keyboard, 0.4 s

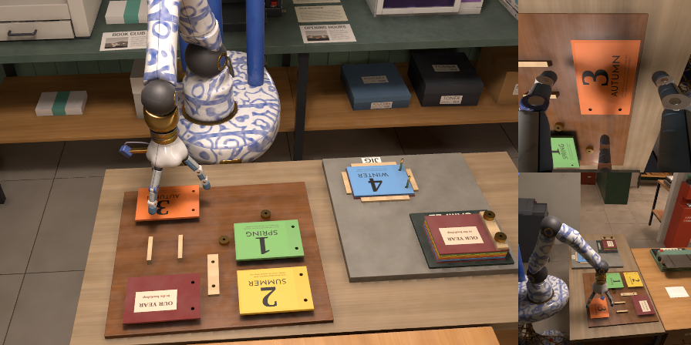R -208 911 986, 0 100 0, 43 0 91, 142, tips 0 -82 147, 71 41 147, -71 41 147. Base. Camera 995, 0 66 75, 100 0 0

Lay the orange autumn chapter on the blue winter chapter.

> a1 f14
